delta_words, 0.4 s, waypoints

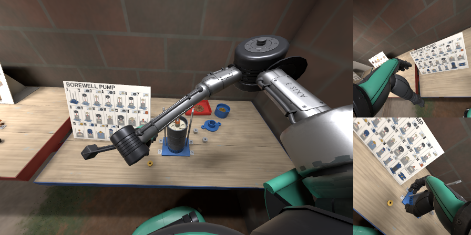R -100 409 233, 10 99 4, -19 -2 98, 37, tips 15 21 124, 24 72 126, 7 73 125, -10 40 66, -21 39 60. L -361 99 186, 0 100 0, 34 0 -94, 96, tips 15 12 123, 21 -106 124, 4 -106 125, -13 -107 122, -28 -104 102. Base. Head -20 40. Camera 1309, 3 72 69, 100 -4 0

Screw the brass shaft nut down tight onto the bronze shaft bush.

R left 5 down 147 near 2 ccw 3 tipleft 2 close 1t500500500i500501500m500500500r500500500l500500500 L right 0 B500500500
